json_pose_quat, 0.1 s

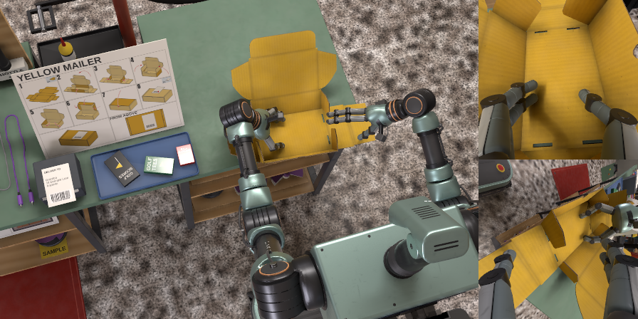R 501 -147 926, 19 66 -73, 32 67 68, 126, tips 0 -76 145, 12 74 147, -12 74 147. L 563 34 862, -6 -59 -80, -97 21 -8, 63, tips 0 41 145, 12 -39 147, -12 -40 146. Base. Camera -61 409 2583, 31 -13 -94, -28 -96 4
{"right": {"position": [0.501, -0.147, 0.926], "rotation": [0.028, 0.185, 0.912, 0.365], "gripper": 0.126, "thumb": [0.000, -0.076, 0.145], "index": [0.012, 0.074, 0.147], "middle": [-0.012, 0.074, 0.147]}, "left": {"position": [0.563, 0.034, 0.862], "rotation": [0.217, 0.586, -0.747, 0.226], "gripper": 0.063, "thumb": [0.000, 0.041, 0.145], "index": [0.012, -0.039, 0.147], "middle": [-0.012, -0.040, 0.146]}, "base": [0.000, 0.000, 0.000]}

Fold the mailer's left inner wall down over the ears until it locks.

{"right": {"position": [0.513, -0.149, 0.932], "rotation": [-0.031, 0.283, 0.873, 0.396], "index": [0.012, 0.074, 0.146]}, "left": {"position": [0.562, 0.034, 0.850], "rotation": [0.210, 0.586, -0.748, 0.230], "gripper": 0.049, "thumb": [0.000, 0.036, 0.147], "index": [0.012, -0.040, 0.147], "middle": [-0.012, -0.038, 0.147]}}
